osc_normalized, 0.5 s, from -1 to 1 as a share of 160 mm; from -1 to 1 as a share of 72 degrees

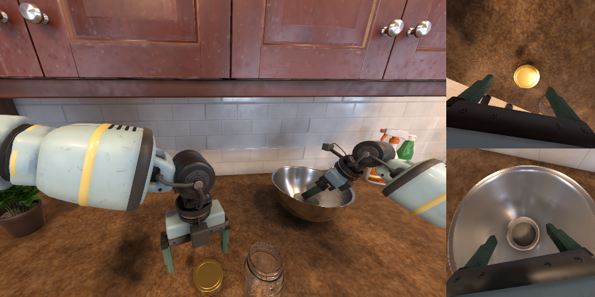R 656 -376 1015, 47 32 -82, 57 -82 0, 103. L 469 19 995, -1 -1 -100, 26 -96 1, 110. Camera 210 -10 1343, 93 -10 -34, -10 -99 0

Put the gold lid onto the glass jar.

[-0.463, 0.261, 0.475, 0.073, -0.083, 0.148, -0.87, 0.016, -0.117, -0.047, 0.007, 0.002, 0.000, -1.00]
